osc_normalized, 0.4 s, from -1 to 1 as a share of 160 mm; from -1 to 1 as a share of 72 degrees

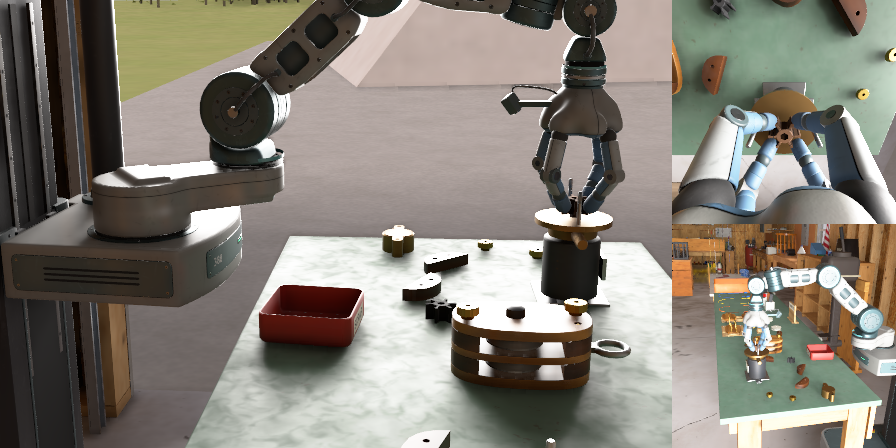R 671 91 145, 0 0 -100, 65 76 0, 33, tips 0 -26 156, 27 0 157, 0 26 157, -25 0 157. Base. Camera 549 -1211 449, -16 95 -26, 99 17 0

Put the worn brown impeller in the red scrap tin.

[-0.003, -0.004, 0.200, 0.000, 0.000, 0.000, 0.77, 0.000, 0.000, 0.000, 0.000, 0.000, 0.000, 0.000, 0.000, 0.000, 0.000, 0.000, 0.000, 0.000, 0.000, 0.000]
